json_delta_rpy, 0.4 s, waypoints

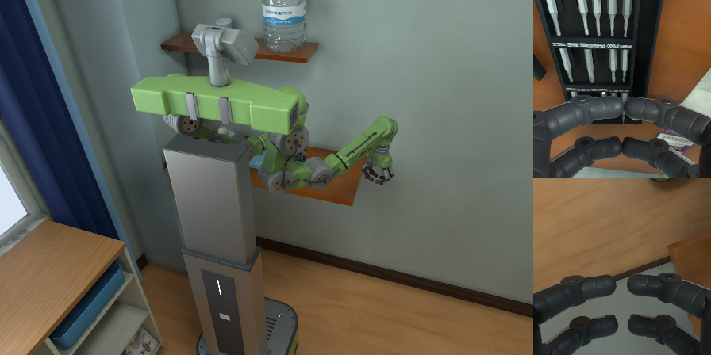R 369 -486 1079, 0 0 -100, 34 94 0, 8, tips 18 -12 130, 18 12 130, -18 12 131, -18 -11 131. L 632 -53 936, 33 7 -94, -21 98 0, 0, tips 18 8 131, 18 -7 131, -18 -7 131, -18 7 131. Base. Camera -962 -558 2093, 73 31 -61, 36 -93 -4

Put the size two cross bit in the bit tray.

{"right": {"position": {"x": 0.0, "y": 0.2, "z": 0.1}, "rotation": {"roll": -0.1, "pitch": 0.0, "yaw": 0.0}, "thumb": {"thumb_x": 0.0, "thumb_y": 0.7, "thumb_z": 0.0}, "index": {"index_x": 0.0, "index_y": -0.3, "index_z": -0.1}, "middle": {"middle_x": 0.0, "middle_y": 0.2, "middle_z": 0.1}, "ring": {"ring_x": 0.0, "ring_y": -0.2, "ring_z": 0.1}}, "left": {"position": {"x": 0.1, "y": 0.0, "z": 0.1}, "grip": 0.06, "thumb": {"thumb_x": 0.0, "thumb_y": 4.0, "thumb_z": 0.0}, "index": {"index_x": 0.0, "index_y": -5.0, "index_z": 0.0}, "middle": {"middle_x": 0.0, "middle_y": -5.0, "middle_z": 0.0}, "ring": {"ring_x": 0.0, "ring_y": 4.9, "ring_z": 0.0}}}
